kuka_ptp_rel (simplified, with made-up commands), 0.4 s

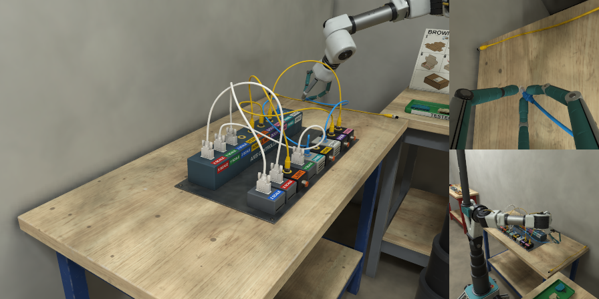R joints 105 60 -118 103 -129 69 92, 631 -410 76, 52 -38 -77, -62 45 -64, 14, tips 0 -17 199, 11 5 201, -11 5 201. Torso joints 375. Base. Camera 21 1003 532, 53 -74 -41, -82 -58 0

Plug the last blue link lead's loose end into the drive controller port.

PTP_REL {A1 0.70, A2 -5.50, A3 5.48, A4 -15.96, A5 23.89, A6 8.85, A7 -7.27}
GRIP(0.0)
